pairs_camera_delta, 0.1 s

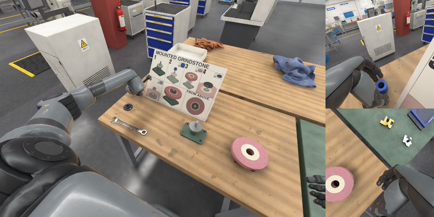R 447 227 399, -68 22 70, 62 69 38, 46, tips 17 15 124, 26 78 125, 6 78 125, -15 79 121. L -167 -108 908, 20 36 91, 81 47 -36, 42, tips 17 -17 123, 26 -76 124, 6 -76 125, -13 -40 66. Base. Head 26 49. Camera 1492, 0 -66 -75

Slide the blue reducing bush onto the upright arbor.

R: position x=+0 y=+0 z=+0 grip=-1 thumb thumb_x=+0 thumb_y=+0 thumb_z=+0 index index_x=+0 index_y=+0 index_z=+0 ring ring_x=+0 ring_y=+0 ring_z=+0 | L: position x=+0 y=+0 z=+0 rotation rx=+0.1 ry=+0.0 rz=+0.0 grip=-1 thumb thumb_x=+0 thumb_y=-1 thumb_z=+0 index index_x=+0 index_y=+1 index_z=+0 middle middle_x=+0 middle_y=+1 middle_z=+0 ring ring_x=+0 ring_y=+0 ring_z=+0 | base forward=+0 left=+0 turn_left=+0.0 | head pan=+0.0 tilt=-0.2
